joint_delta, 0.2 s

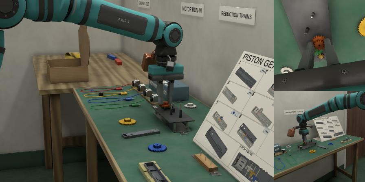R joints 63 15 91 0 74 -74, 394 -656 71, 0 0 -100, -19 98 0, 22. Base. Camera -932 -384 439, 96 -13 -24, -13 -99 0

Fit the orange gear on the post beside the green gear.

R500501505500494500489 B500500500
